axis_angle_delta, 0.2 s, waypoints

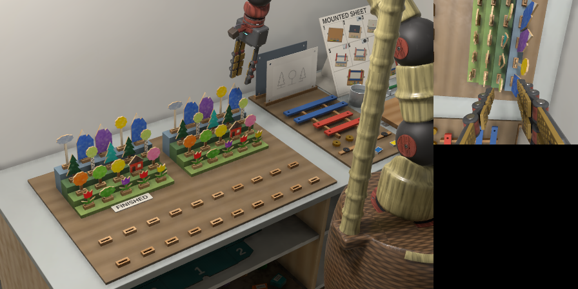R 665 232 246, 11 9 -99, 86 49 14, 39. Base. Camera -1031 849 1155, 80 -26 -55, -28 -96 4

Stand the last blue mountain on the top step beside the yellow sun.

position: -13.4 0.1 1.9; rotation: 0.22 -0.41 0.89 21.9; gripper: 11.0
base: 0.1 0.1 0.0
